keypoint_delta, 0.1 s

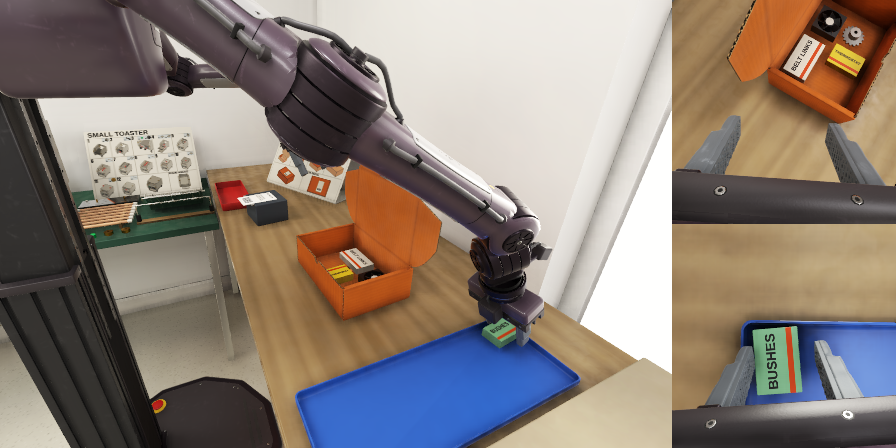R 324 435 465, 36 91 21, 50 0 -87, 53. L -59 240 867, 43 85 -32, -60 0 -80, 75. Base. Camera 465, 0 43 90, 100 -1 0

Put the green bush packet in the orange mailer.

R503502495 L500500500 B500500500
